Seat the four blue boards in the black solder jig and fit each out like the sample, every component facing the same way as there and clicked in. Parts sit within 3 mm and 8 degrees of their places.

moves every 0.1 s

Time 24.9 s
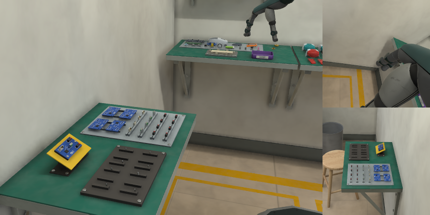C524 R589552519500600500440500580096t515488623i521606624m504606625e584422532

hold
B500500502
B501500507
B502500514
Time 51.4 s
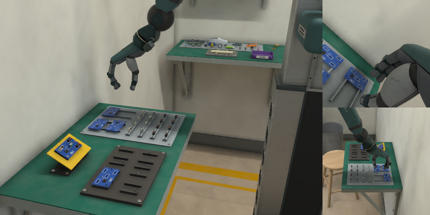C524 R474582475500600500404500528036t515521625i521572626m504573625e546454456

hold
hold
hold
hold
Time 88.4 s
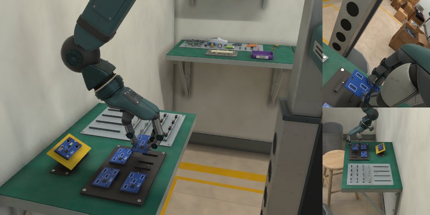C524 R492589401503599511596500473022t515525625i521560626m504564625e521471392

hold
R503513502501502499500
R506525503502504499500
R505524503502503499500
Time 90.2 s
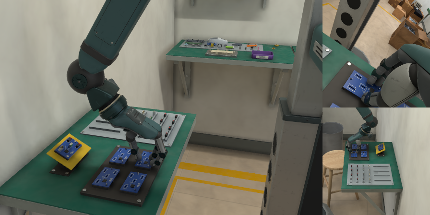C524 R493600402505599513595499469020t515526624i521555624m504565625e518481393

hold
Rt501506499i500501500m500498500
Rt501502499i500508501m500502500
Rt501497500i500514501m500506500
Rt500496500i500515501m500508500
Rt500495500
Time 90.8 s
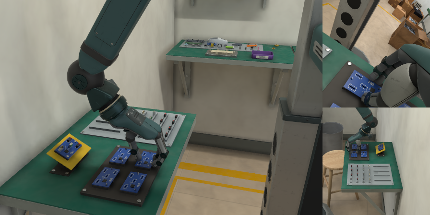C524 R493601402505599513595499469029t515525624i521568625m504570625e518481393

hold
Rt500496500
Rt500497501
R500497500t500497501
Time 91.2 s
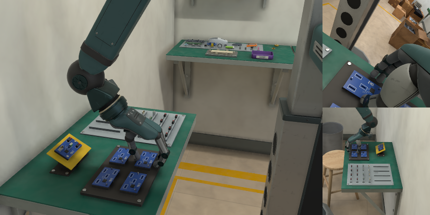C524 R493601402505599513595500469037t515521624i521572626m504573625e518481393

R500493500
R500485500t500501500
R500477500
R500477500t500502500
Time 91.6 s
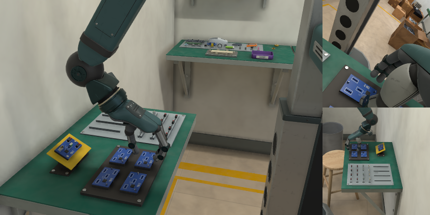C524 R493595402505599513595500469038t515520625i521573626m504573625e519476393

R501488500
hold
hold
hold
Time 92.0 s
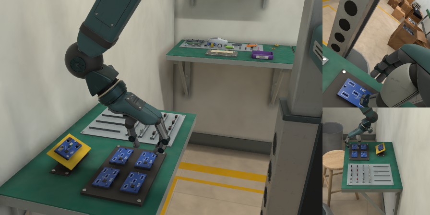C524 R493592402505599513595499469037t515521625i521573626m504573625e520474393

Rt500499500i500502500m500499500
Rt500492501i499510502m500491496
Rt500481501i497521501m501479480
Rt500472499i495527498m502473461
Rt500475497i495522496m502482457
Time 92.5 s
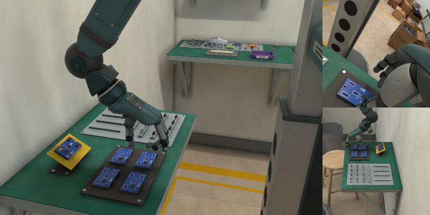C524 R493592402505599513595499469053t515503626i518593627m505550604e520474393

Ri497513497m501493472
Ri499505499m500499491
Rm500500496
hold
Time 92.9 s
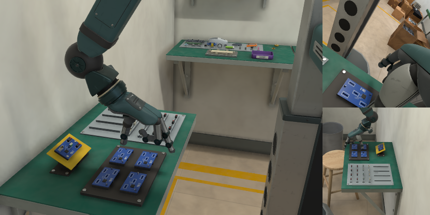C524 R493592402505599513595499469071t515488623i515606624m506543577e520474393

R496500501t500516502i500490502
R488501502t500517502i500488502
R479502503t500515501i500485501
R470504504500501500500t500510500i500488500
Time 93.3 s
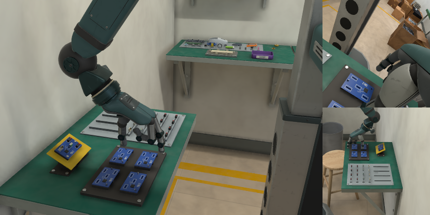C524 R489592403505599513595499469050t515504625i515593626m506544574e519477393

R464505505t500511500i500489500
R461505506t500513500i500489500
R465504505t500511500i500489500
R472504504t500509500i500489500
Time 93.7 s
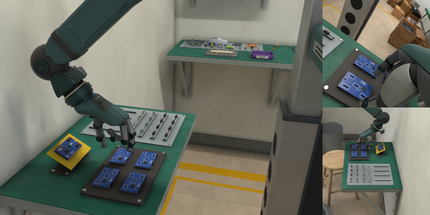C524 R473594405506599513595499468029t515517625i515578626m506544574e517495393

R481503502501500501500t500509500i500487500
R491501501t500509500i500487500
Rt500511500i500494500
Rt500505500i500494500
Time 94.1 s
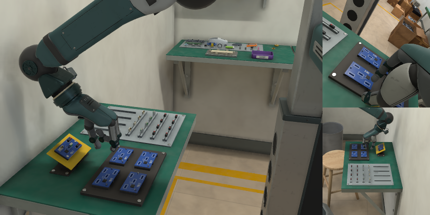C524 R469595406505599514595500468011t515528625i515565626m506543574e517504393

R500500500500500500500t500505500
Rt501506498i501491498
Rt500502499i500498499
Ri500501500 B497500500
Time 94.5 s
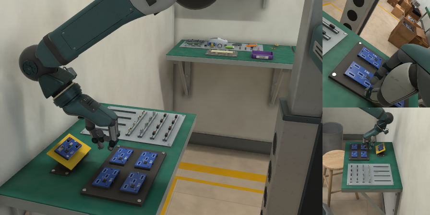C524 R469595406505599514595500468001t516535624i516558625m506543574e517504393

B487500500
R500500500 B472500500
B457500499
B447500499
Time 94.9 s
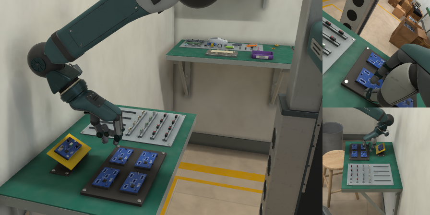C524 R471595415505599514595500468004t515533624i516560625m506544574e519504403

B441500499
B441500499
B446500499
B455500499
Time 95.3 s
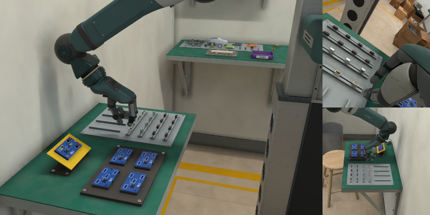C524 R477595440505599513595500468004t515533624i516561625m506544574e525504427

B468500500
B484500500
hold
hold
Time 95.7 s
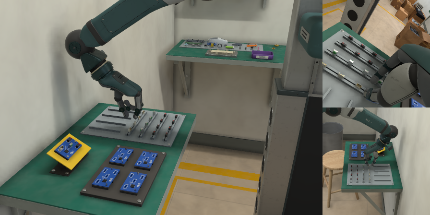C524 R480595448505599513595500468004t515533624i516561625m506544574e528504435

hold
hold
hold
hold
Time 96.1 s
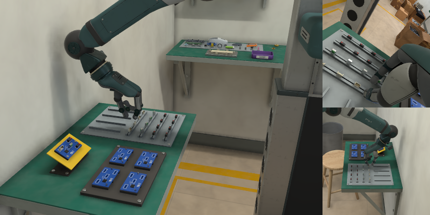C524 R479595448505599514595500468004t515533624i516561625m506544574e528504435

hold
hold
R506507508499500503500
R511515515498500505500
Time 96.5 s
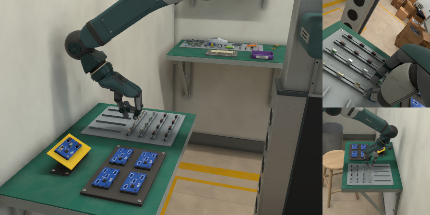C524 R480596449504599513595501468004t515533624i516561625m506544574e528502436

R510516513498500504500
R504514506
R500511500
R500509499
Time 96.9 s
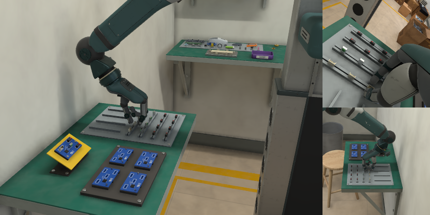C524 R482602452500599511595504468004t515533624i516561625m506544574e528502438

R500506499
hold
hold
R499499500499500498500
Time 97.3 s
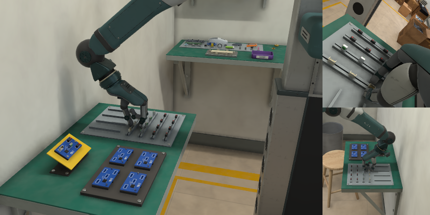C524 R482603452500599512595504468005t515533624i516561625m506544574e528503438

R499496500499500496500
R500496500
hold
hold
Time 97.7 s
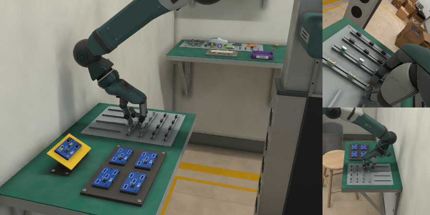C524 R482602452504599511595500468005t515533624i516561625m506544574e528506438

hold
Rt500504500i500495500
hold
Rt500504500i501495500
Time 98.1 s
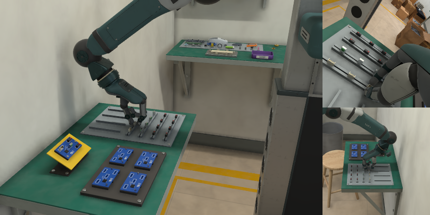C524 R482602452504599511595500468000t515536624i516557626m506544574e528506438

Rt500504500i501495500
Ri501495500
Rt500504500
Rt500501500
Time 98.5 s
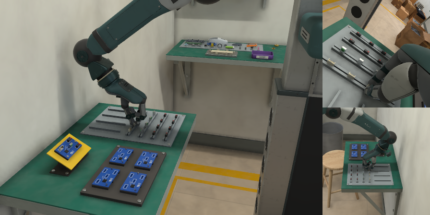C524 R482602452504599511595500468000t515538624i517554626m506544574e528506438

Rt500502499i500496498m500500499
Rm500500497
Rt500504499i500496499
hold
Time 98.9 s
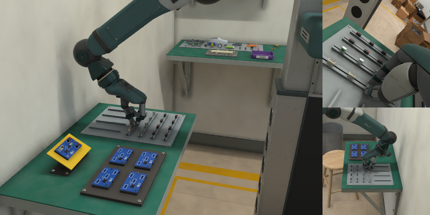C524 R482602452504599511595500468000t515538624i516553626m506544572e528506438

hold
hold
R500499500
R500498500
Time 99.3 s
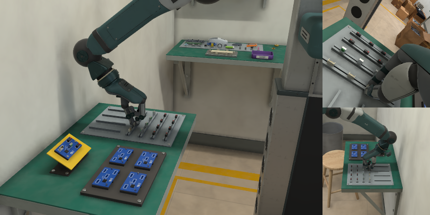C524 R482602452504599511595500468000t515538625i516552626m506544571e528506438

R500497500
R500496500
R500493500
R500490500
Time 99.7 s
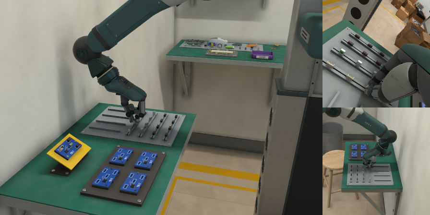C524 R482599452504599511595500468000t515538625i516552626m506544571e528504438

R500487500
R500486500501501500500
R500490498506506502500
R501496496512513505500
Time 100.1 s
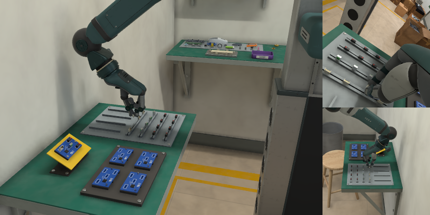C524 R482595452502599516592504462000t515538625i516552626m506544571e528497438

R502500493519524509500
R501501490524534513500
R500501490524540515500
R500501491522542516500
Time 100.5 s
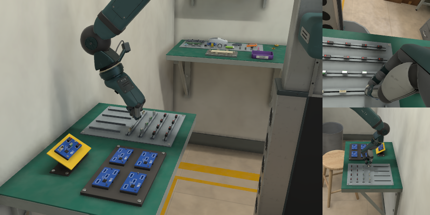C524 R482595449500590544567532433000t515538625i516552626m506544571e529484434

R500501493518544517500
R499500494515546517500
R499500494512548518500
R499500494508548518500
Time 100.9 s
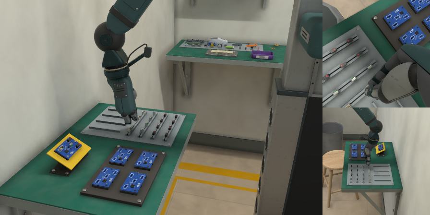C524 R483595446515580559504559419000t515538625i516552626m506544571e531473432

R499499495505549518500
R498499496502550519500
R499499496499550519500
R500499496495550519500
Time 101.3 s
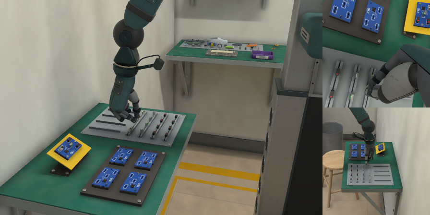C524 R483595443532585541431551449000t515538625i516552626m506544571e534464433

R500498496492549520500
R501498497489549521500
R502499497486548521500
R503499497484545521500
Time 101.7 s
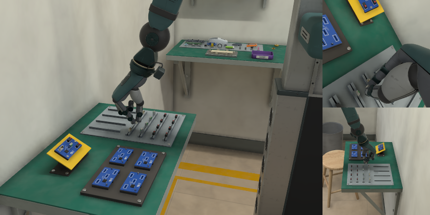C524 R483595441521598505402521505000t515538625i516552626m506544571e538458435

R502499498485535517500
R502500499489524512500
R501501499494513507500
hold
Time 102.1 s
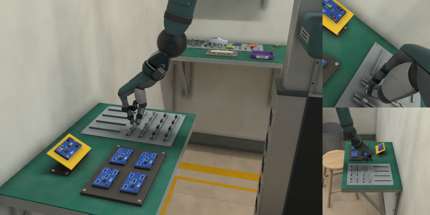C524 R483595439505599487406509532000t515538625i516552626m506544571e538457436

hold
hold
B503500500
B513500500
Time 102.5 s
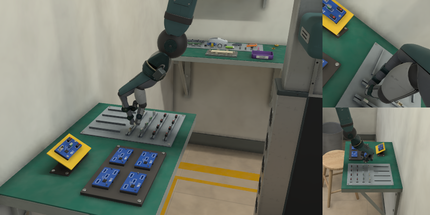C524 R483595439504599487406509532000t515538625i516552626m506544571e538458435

B527500501
B540500501
B551500501
B559500501
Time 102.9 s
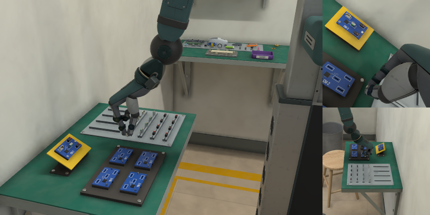C524 R478595421505599487406509532000t515538625i516552626m506544571e534458420

B563500502
B564500502
B560500502
B553500501
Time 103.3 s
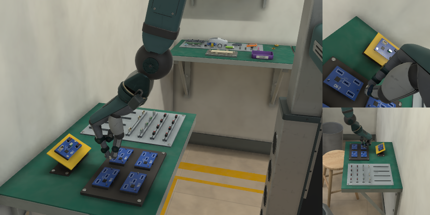C524 R471595395505599487405509531000t515538625i516552626m506544571e527458395

B543500501
B532500501
B518500500
hold
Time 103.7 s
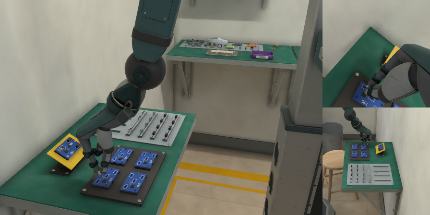C524 R469595384505599487405509531000t515538625i516552626m506544571e524458381

hold
hold
R500500499500500500500
hold
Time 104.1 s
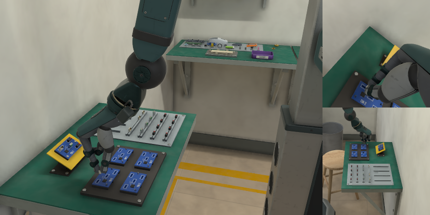C524 R469595384505599487405509531000t515538625i516552626m506544571e524458381

hold
hold
hold
hold
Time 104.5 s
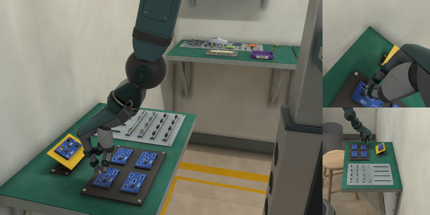C524 R469595385505599487405509531000t515538625i516552626m506544571e524458381

R495505499
R491510499
R493511499
R498508500
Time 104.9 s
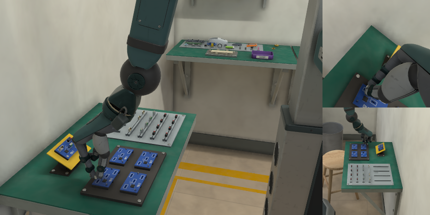C524 R466598384505599487405509531000t515538625i516552626m506544571e522461381

R500504500
R500502500
R500501500
hold
hold
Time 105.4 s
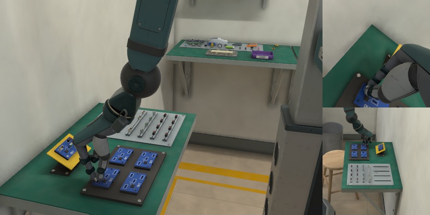C524 R466599384505599487405509531000t515538625i516552626m506544571e522462381

R501500500
R501501500
R500502500
R500502500
R500502500
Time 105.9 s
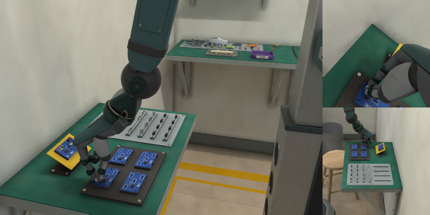C524 R466600384505599487405509531000t515538625i516552626m506544571e521463381

hold
hold
Rt501503499i501498499m500500499
Rt500501500i500499500
